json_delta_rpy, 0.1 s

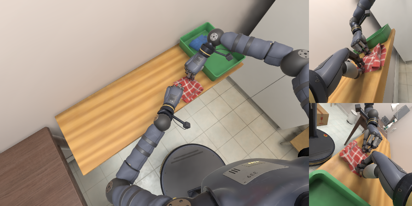R 559 -75 17, -4 7 -100, -45 89 8, 0, tips 16 45 124, 25 49 125, 6 45 125, -10 43 56, -22 42 51. L 502 21 19, 46 -40 -79, -59 52 -62, 5, tips 16 -38 124, 24 -57 125, 6 -57 125, -10 -40 66, -21 -39 59. Base. Camera 228 238 751, 33 -10 -94, -32 -95 -1

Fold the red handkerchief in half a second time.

{"left": {"grip": 0.10}}
